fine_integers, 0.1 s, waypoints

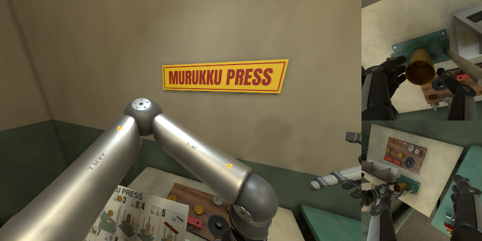R 515 -254 1145, 15 38 -91, 42 -86 -29, 126, tips 0 -75 145, 23 74 147, 0 74 147, -23 74 147. L 360 -36 912, 0 -1 -100, 35 94 -1, 66, tips 0 42 145, 23 -41 147, 0 -42 147, -23 -41 147. Base. Head 22 19. Camera 141 33 1417, 88 36 -32, 38 -93 0
51454,-25437,114511,-27081,-5670,-3302,12610,0,-7530,14509,2303,7364,14674,0,7364,14674,-2303,7364,14674,35969,-3575,91165,5566,30913,-133,6611,0,4227,14483,2303,-4093,14688,0,-4155,14662,-2303,-4085,14670,0,0,0,3879,3266

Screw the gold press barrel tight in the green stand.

51473,-25417,114517,-27092,-5677,-3312,12610,0,-7528,14510,2303,7360,14675,0,7360,14675,-2303,7360,14675,35784,-3435,91166,-5485,30963,-96,5002,0,3521,14483,2303,-3435,14688,0,-3356,14663,-2303,-3377,14671,51,2,1,3880,3266
